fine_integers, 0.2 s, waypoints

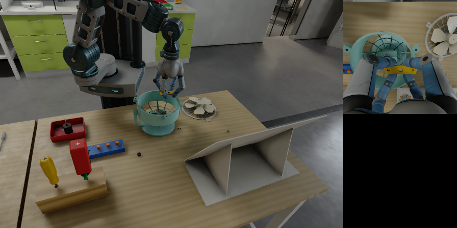R 284 366 169, 1 1 -100, 34 94 1, 32, tips 0 -26 156, 25 0 157, 0 25 157, -24 0 157. Base. Camera 1036 395 654, -78 -1 -62, -7 99 8
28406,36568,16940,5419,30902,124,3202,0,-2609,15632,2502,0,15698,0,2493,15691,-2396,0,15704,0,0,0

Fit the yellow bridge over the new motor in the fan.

31000,33357,16315,5429,30877,14,1701,0,-1781,15339,1104,-150,15098,-100,1330,15195,-922,-100,15054,5,15,-1
